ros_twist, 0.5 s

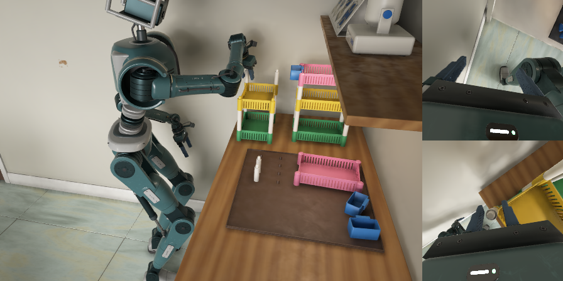R 479 210 1035, 30 36 -88, 77 -63 0, 40. L 167 331 560, 35 -11 -93, -17 -98 6, 110. Base. Camera 223 -1310 1554, 4 87 -50, 100 -6 -2

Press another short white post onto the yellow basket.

right_twist: {linear: {x: -0.058, y: -0.161, z: 0.064}, angular: {x: -0.02, y: 0.02, z: -0.29}}
right_gripper: {position: 0.040}
left_twist: {linear: {x: 0.000, y: 0.000, z: 0.000}, angular: {x: 0.00, y: 0.00, z: 0.00}}
left_gripper: {position: 0.110}
cmd_vel: {linear: {x: 0.000, y: 0.000}, angular: {z: 0.000}}
